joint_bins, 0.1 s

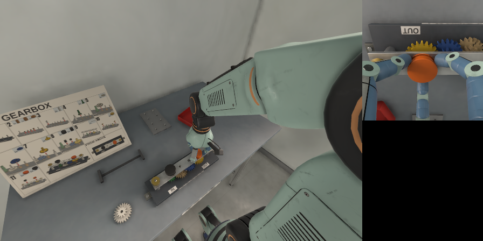R joints 18 -13 134 5 48 -80, 259 -80 82, 1 1 -100, 51 86 1, 38, tips 0 -26 147, 24 14 147, -24 14 147. Torso joints 165. Base. Camera 46 161 569, 58 -43 -69, -60 -80 0

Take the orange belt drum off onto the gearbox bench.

128 128 128 128 128 128 36 128 128 128 127 127 128 128 128 128 128 128 128 128
